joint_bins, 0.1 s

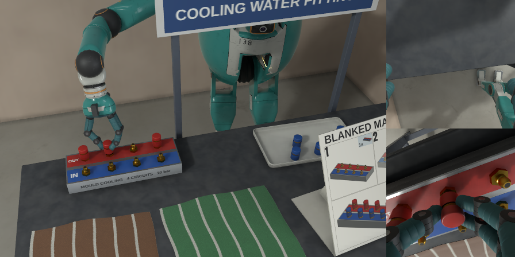R joints 50 70 -27 69 79 -80 -81, 560 -501 81, 30 9 -95, 9 99 12, 14, tips 0 -16 144, 12 14 145, -12 16 146. L joints 15 111 7 100 -69 91 -74, 373 485 266, 13 0 -99, 0 -100 0, 126, tips 0 75 145, 12 -74 147, -12 -74 147. Torso joints 480. Base. Camera 1458 -307 877, -77 4 -64, 6 100 -1

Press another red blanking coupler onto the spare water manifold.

128 128 128 128 128 128 128 1 128 128 128 128 128 128 128 128 128 128 128 128 128 128 128 128 255 128 128 128 128 128 128 128 128 128 128 128 128 128
